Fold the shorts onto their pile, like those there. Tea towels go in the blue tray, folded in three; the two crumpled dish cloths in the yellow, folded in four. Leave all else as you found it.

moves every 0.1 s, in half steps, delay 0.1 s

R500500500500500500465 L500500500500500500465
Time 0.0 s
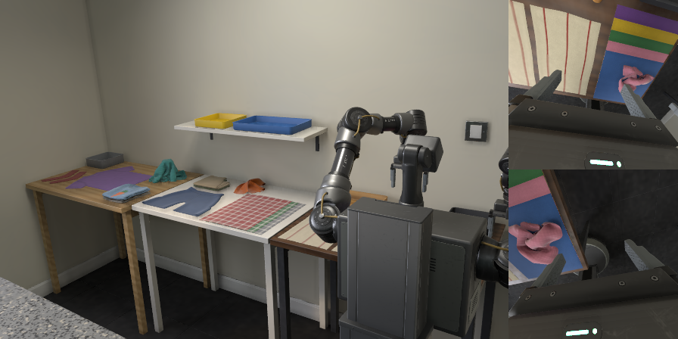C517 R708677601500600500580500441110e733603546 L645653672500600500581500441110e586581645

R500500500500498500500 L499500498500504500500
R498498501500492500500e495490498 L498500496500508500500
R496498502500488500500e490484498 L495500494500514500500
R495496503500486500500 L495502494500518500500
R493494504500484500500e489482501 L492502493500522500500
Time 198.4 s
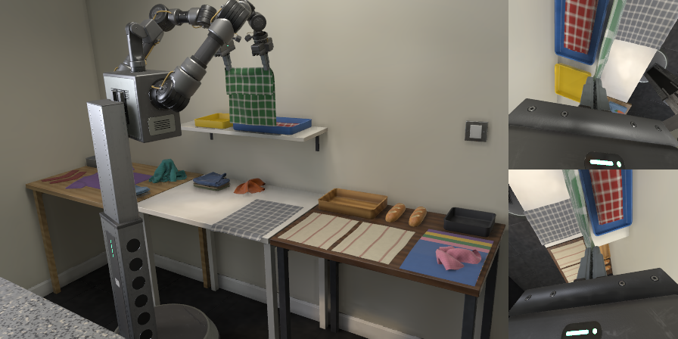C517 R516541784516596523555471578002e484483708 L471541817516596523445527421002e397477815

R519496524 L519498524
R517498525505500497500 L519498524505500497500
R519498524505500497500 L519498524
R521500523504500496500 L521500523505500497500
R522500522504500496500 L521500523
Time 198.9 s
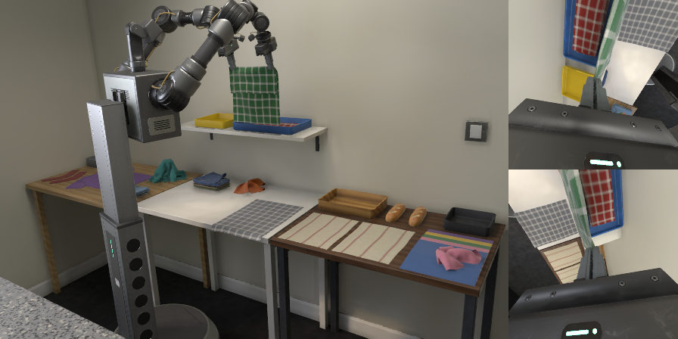C517 R521540790519595527554468577002e484483713 L476540824518595526446531422002e400479814

R519500524 L519500524504500496500
R516498523504500498500 L516498523
R514498524504500498500 L515498521504500496500
R515498521504500496500 L515498521
R516498519 L514500520504500498500
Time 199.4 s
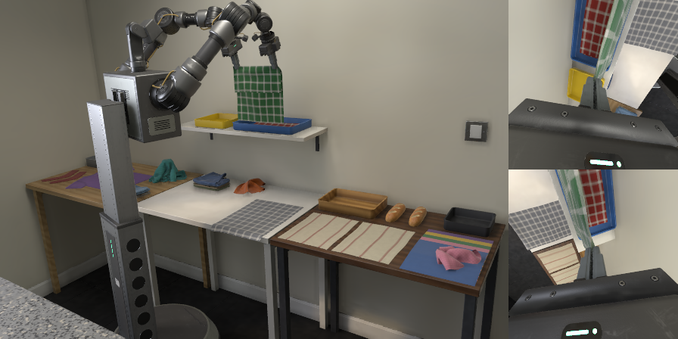C517 R526540796521593529553464577002e484485718 L481540829521593529447536423002e402481814

R514498515504500498500 L515500517504500498500
R513500516504500498500 L513502516504500498500
R511504517504500498500 L511502517504500498500
R511506517504500498500 L510504515
R510508515 L510506515504500498500
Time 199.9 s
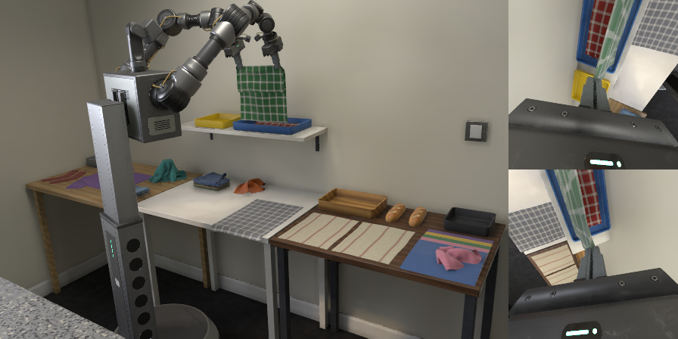C517 R529540800522592532553461576002e485487722 L484541833522592531447538424002e405483814

R509508513504500498500 L510510515
R508510512 L508512512
R507512510 L507512510501500497500
R505512506501500497500 L505512506
R503512505 L502514504502500499500
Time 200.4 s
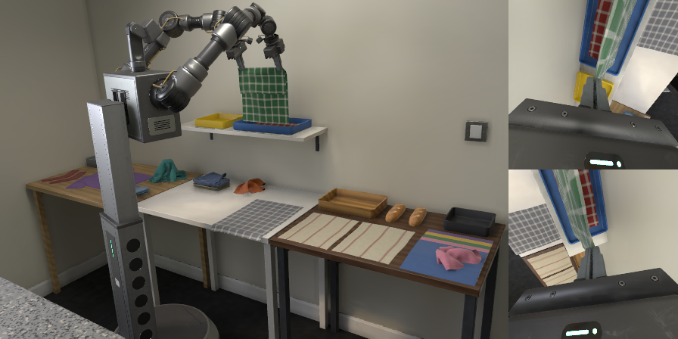C517 R531543803523591533552460575002e486489724 L486543836523592533447540425002e407485815

R501512502 L499514503502500499500
R501516502502500499500 L500514500
R500516500 L500516500502500499500
R500518500502500499500 L500518500
R500516500 L500516500502500499500
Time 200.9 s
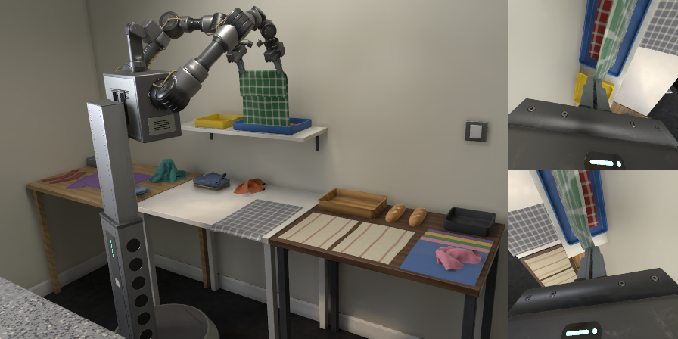C517 R532547804524591534552458575002e488491723 L487547837524591534448541425002e407486818

R500512500502500499500 L501512502
R500508500 L500510500
R500504500 L498506501
hold
hold
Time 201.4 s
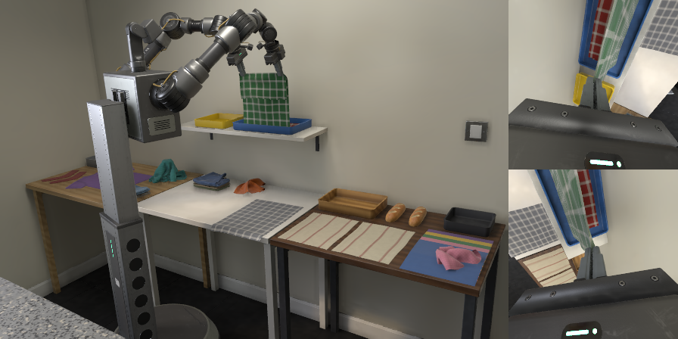C517 R532549804525590535552457574002e490492722 L487550837524591534448542426002e407486819

R498500501
hold
hold
R500504500 L499502498
R501508502 L500506496
R503514501 L499510494
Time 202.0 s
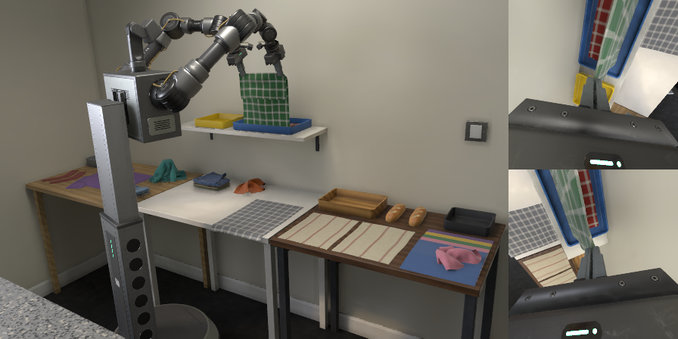C517 R532550804525590535552457574002e490492722 L487550837524591534448542426002e407486819

R504516503 L500512496501500497500
R505516506 L503514501
R507514510504500498500 L504514507504500498500
R509512513505500497500 L509514513504500498500
R509512513505502497500 L510512515505500497500
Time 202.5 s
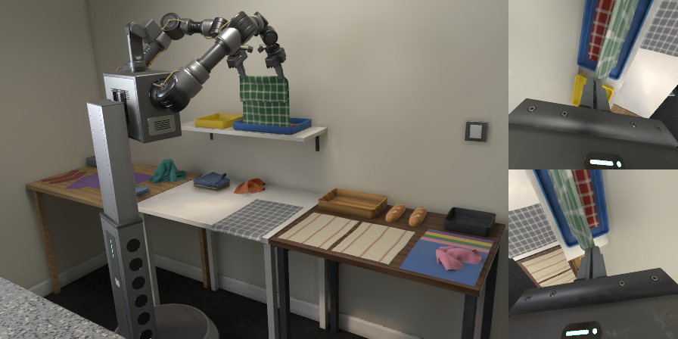C517 R533553805525590535551457574002e492494722 L487553837525590535448543426002e407487821

R511514512504502498500 L512512514
R509514513504500498500 L511514512503500496500
R509512513 L508514512503500496500
R508512512504500498500 L506512512
R508512512 L505510511502500499500
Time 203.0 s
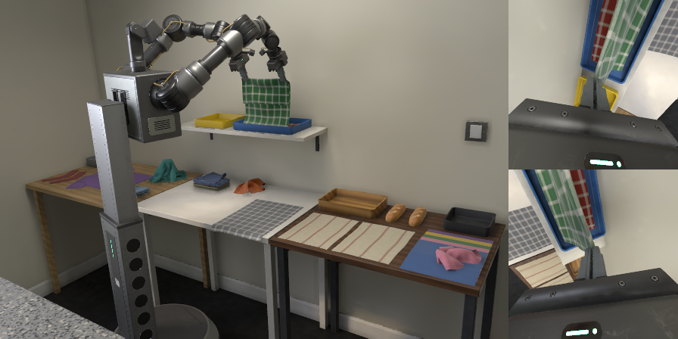C517 R535557808526589538551454572002e493497723 L490557840527589538450547427002e409489823

R507512510503500496500 L507512510502500499500
R507512510 L509512509
R507512510 L508514512504500498500
R508512512502500499500 L508512512
R509512513504500498500 L506512512
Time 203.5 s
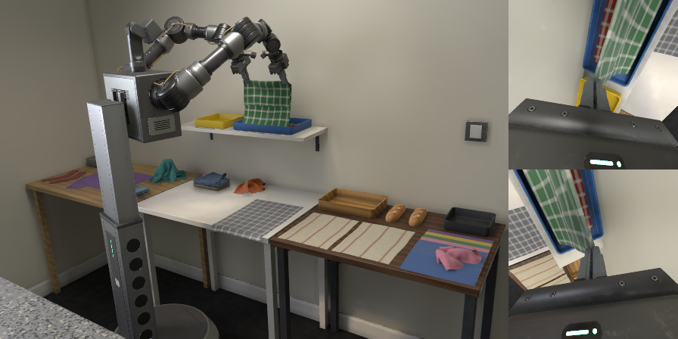C517 R537560811528588539550452572002e495500725 L492559843528588539450548428002e411492824

R506512512 L508512512501500497500
R508512512504500498500 L508514512503500496500
R508514512 L508514512504500498500e510516511
R508514512504500498500 L508514512504500498500
R508514512503500496500 L508514512504500498500
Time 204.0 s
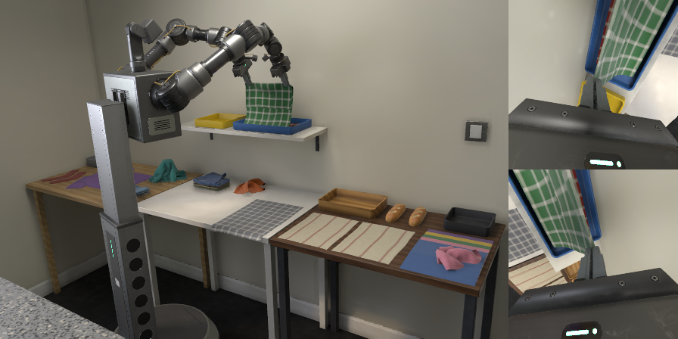C517 R539563814529586541550450571002e496503727 L494563846529586541451550429002e412494826

R509514513503500496500 L509516513
R509516513504500498500 L508514512504500498500
R508516512505500497500 L508514512504500496500
R510516511505500497500 L508516512
R508514512504500496500 L511516512504500498500
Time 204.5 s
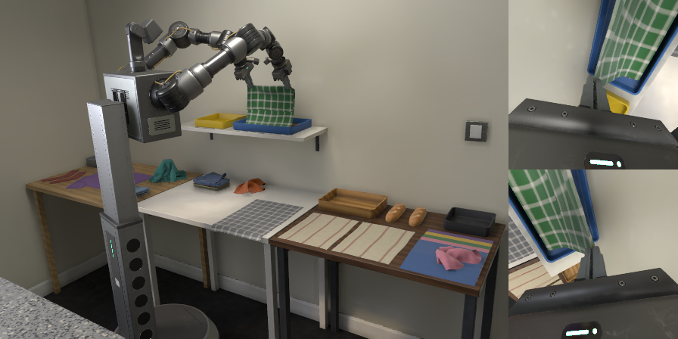C517 R542567817530585543549447569002e497506728 L496567849531585544452553431002e414497827

R509514513 L511516512504500498500
R509516513504500498500 L509514513505500497500
R509516513505500497500 L506516512504500496500e507518514
R508514512505500497500 L508516512e508520516
R508514512504500496500 L508516512504500498500e508520512
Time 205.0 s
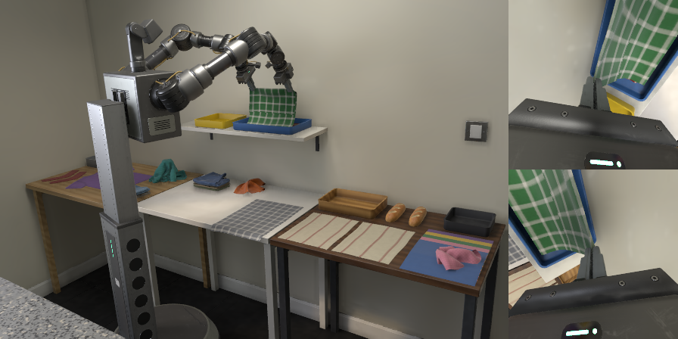C517 R544571820532583546548443567002e499509730 L498571852533582546453557432002e416501829

R509514513 L509514513505500497500
R509516513504500498500 L508516512
R508514512504500498500 L509512513503500496500
R510514511505500497500 L509512513503500496500
R511512512504500496500 L509514513505500497500
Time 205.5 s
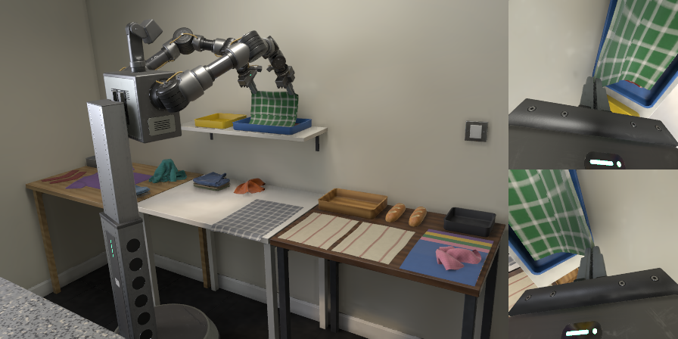C517 R546575823534580549546441566002e500513731 L501574855534580549454559434002e418505831

R511512512 L509514513505500497500
R509514513504500498500 L510512511
R509514513504500498500 L511512512503500496500e508520512
R509512513505500497500 L508514512e509522513
R508514512 L508516512504500498500e507520510
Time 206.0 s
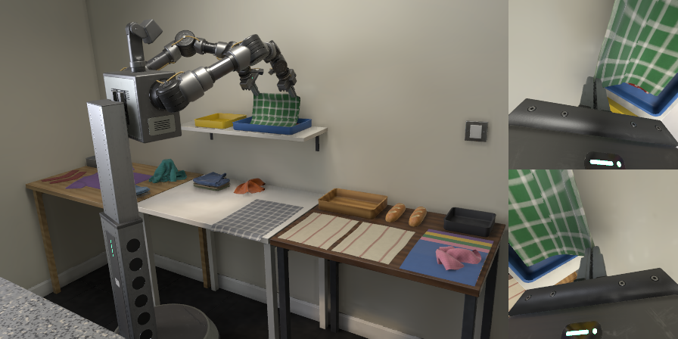C517 R549578826536578551545438564002e501516733 L503578858536578551456563436002e420508832

R507516510503500496500 L506514512
R507516510 L507516510
R506516508 L506516508502500499500
R505518509 L505520506
R504522507 L504522507
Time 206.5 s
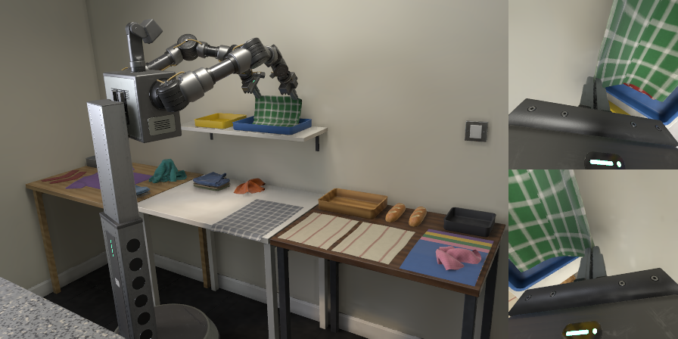C517 R551582829537577552544436563002e502520735 L505582861537577553456564437002e422512833

R504520507 L504520507
R504518504 L504518507
R502510504
R500504500 L500504500
hold
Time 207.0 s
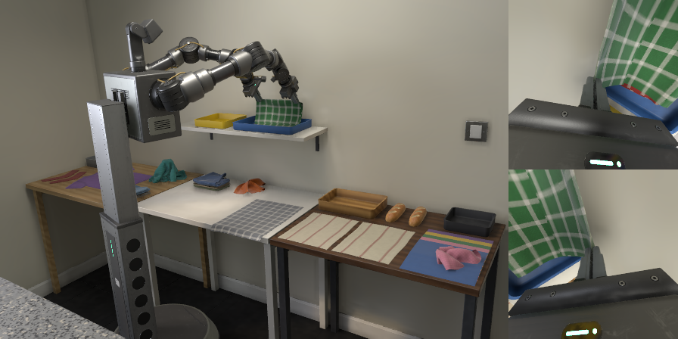C517 R552587830537577552544436563002e502523737 L506586863537577553456564437002e423516834

hold
hold
R500500500
R503500501 L500500500
hold
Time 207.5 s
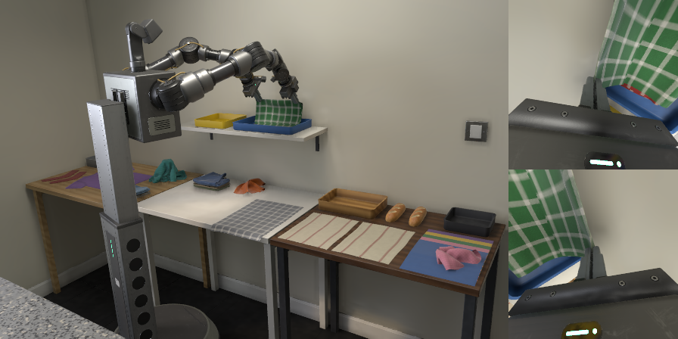C517 R552586830537577552544436563002e502523737 L506586862537577553456564437002e423516834

hold
hold
R496494497 L496494497
R495488494 L496490496498500501500
R492482493499500503500 L492484493
R491480491 L491480491498500501500
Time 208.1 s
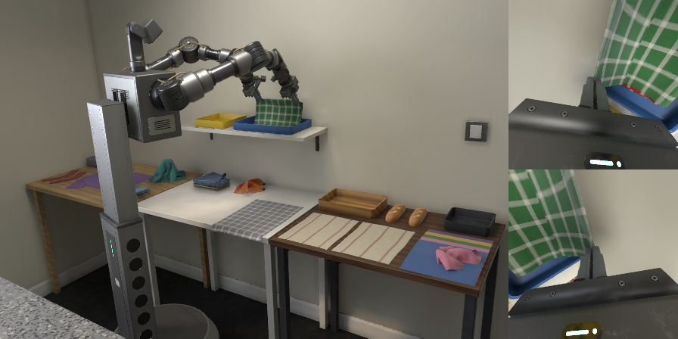C517 R552586830537577552544436563002e502523736 L506585862537577553456564437002e422515834

R488478490496500502500e491476496 L488478490498500501500
R487476488496500502500 L488476490496500502500
R486474489 L487474488496500502500
R487474488496500502500 L487474488496500502500
R489472488496500502500 L489474488497500504500
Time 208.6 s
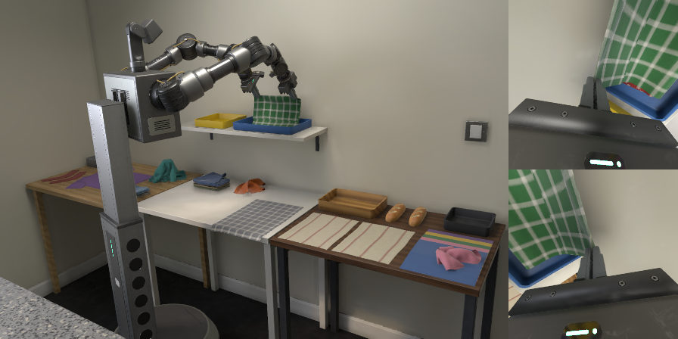C517 R549580828536578551545438564002e501518735 L503580860536578551455562436002e420511834

R489474488497500504500 L489474488497500504500
R489476488497500504500 L489478488496500502500
R489478488 L492478488496500502500
R489480488496500502500 L490478489496500502500
R490478489496500502500 L489478488496500502500
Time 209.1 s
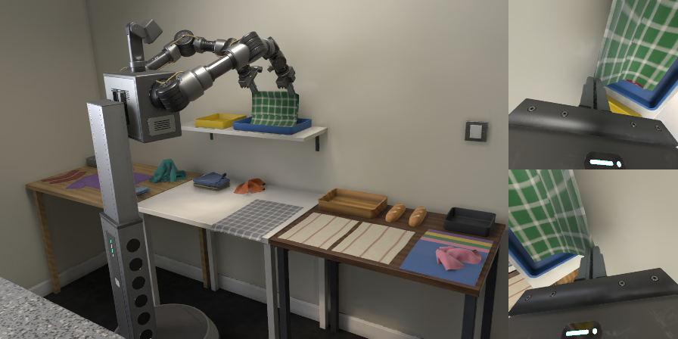C517 R547574825534580549546440566002e500513733 L501574857534580548454559434002e418507834

R492478488496500502500 L489480488496500502500
R491478487496500502500 L491478487497500504500
R491478487495500503500 L491478487497500504500
R491478487 L491478487497500504500
R491480487497500504500 L489478488495500503500
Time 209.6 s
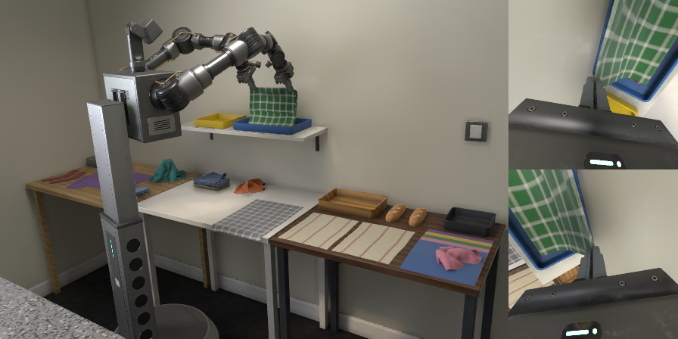C517 R544569822532582546547443567002e498509731 L499569854533582546453557432002e417503832

R489478488497500504500 L490478489
R492478488496500502500 L490478489496500502500
R491478491496500502500 L492480488497500504500
R493480490496500502500 L493480490
R493478490496500502500 L494480492496500502500
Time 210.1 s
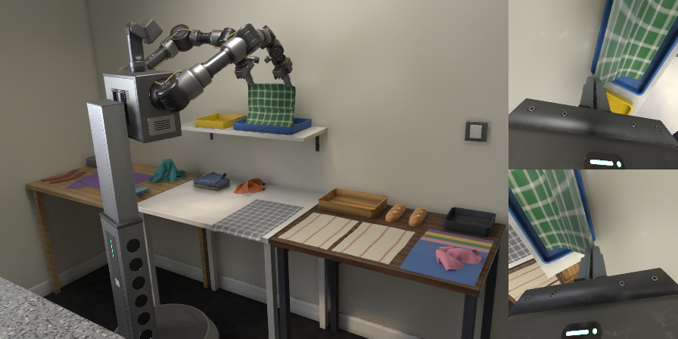C517 R542564819531584544549446569002e496505730 L496564851531585544452553431002e415500831

R494478492496500502500 L494478492496500502500e491480487
R492478493496500502500 L494478492e491478482
R492478493 L494478492498500501500
R494478492498500501500 L492478493496500502500
R496480493497500504500 L494478492
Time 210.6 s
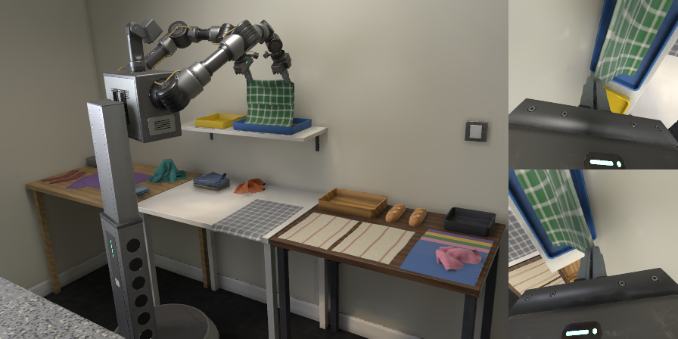C517 R541559817529586542549449570002e494502731 L495559849530586542451551430002e414496827

R496482493 L495480494496500502500
R497482495 L496482496
R496480496498500501500 L496482496499500503500
R496480496496500502500 L497480495499500503500
R496480496 L496480496
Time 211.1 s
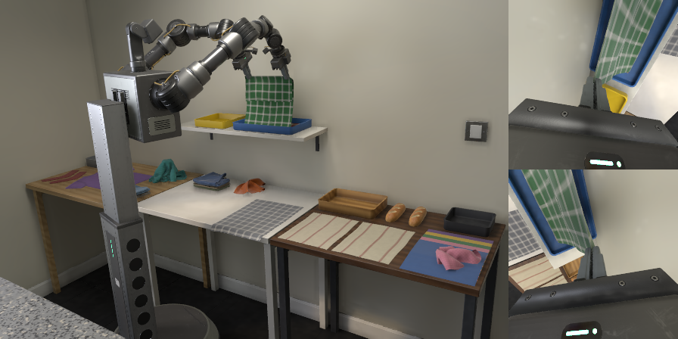C517 R540554815528587540550451571002e492500731 L494554847528587540450549429002e413494826

R496484497498500501500 L496484497496500502500
R496488497498500501500 L497488499e496492488
R499492498 L499492498
hold
hold
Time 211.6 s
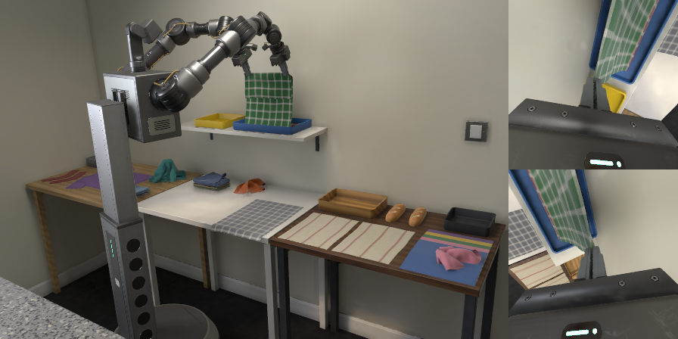C517 R539550814527588539551453572002e490498733 L493550847527588538449547428002e412493823

L500500500
hold
hold
R499504503 L501504502
R501510502 L501510502
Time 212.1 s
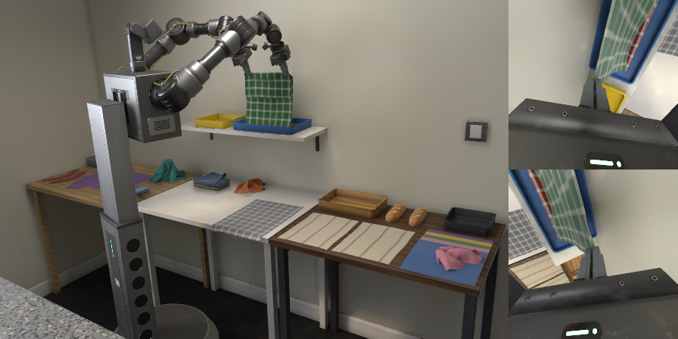C517 R539550814527588539551453572002e490498733 L493550847527588538449547428002e412493822

R502514504502500499500 L502514504502500499500
R503518505 L503516505
R503520505502500499500e506504495 L504518504504500498500
R503520505502500499500 L504520504
R503518505503500496500 L504520507504498498500
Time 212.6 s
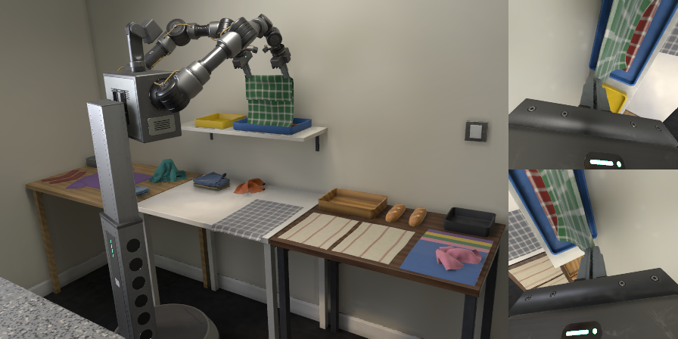C517 R540554815527588539551452572002e491499732 L494554847528588539450548428002e413494824

R504518507 L504520507
R505518506504500498500 L504518507504500498500
R506518508504500498500 L506518508
R507518510504500498500 L507516510503500496500
R505518511504500498500 L507518510503500496500
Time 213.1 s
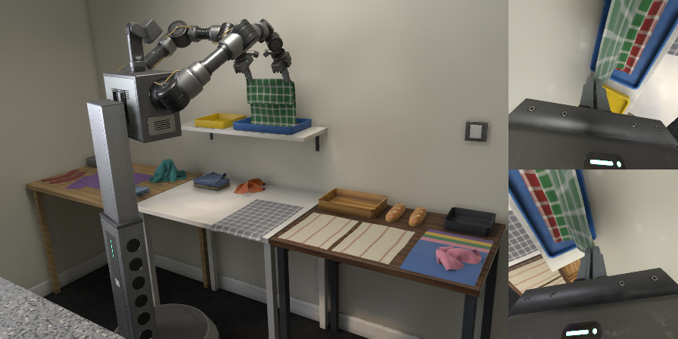C517 R541558817529586542550449570002e493502731 L495558849529586542451551429002e414496826

R508516512504500498500 L506516512504500498500
R508516512503500496500 L506518512504500498500
R509516513503500496500 L508516512505500497500
R508518512503500496500 L508516512
R508516512505500497500 L511516512503500496500
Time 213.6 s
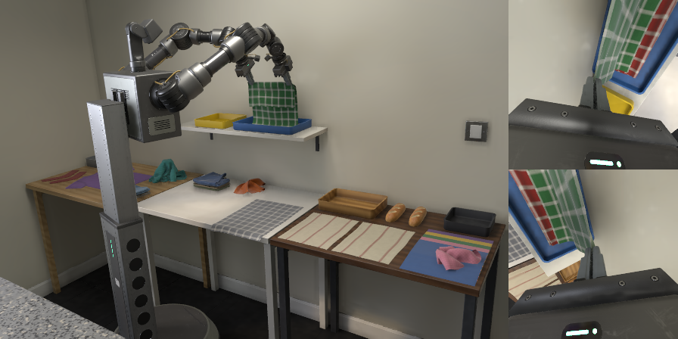C517 R543563820531585544549447569002e495505732 L497563852530584544452554431002e415499828

R508516512 L511516512503500496500
R508516512504500498500 L508516512504500498500
R509516513504500498500 L508516512504500498500
R509514513504500498500 L508516512504500498500
R508516512504500498500 L508516512504500498500
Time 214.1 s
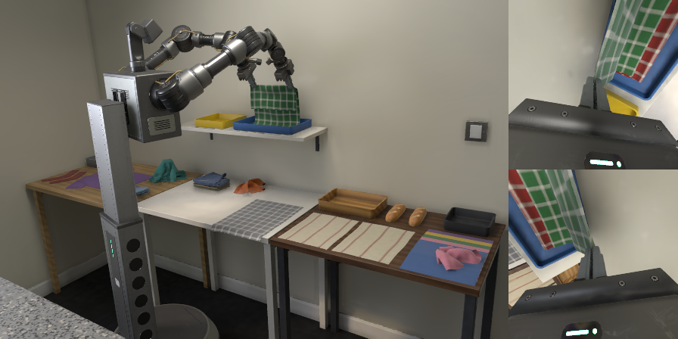C517 R545567823532583546548444568002e497508734 L500567855532583546453556432002e417502829

R508516512503500496500 L508514512504500498500
R510516511503500496500 L508516512503500496500
R511514512503500496500 L508516512503500496500
R508516512504500498500 L507516514
R506516512504500498500 L509514513504500498500
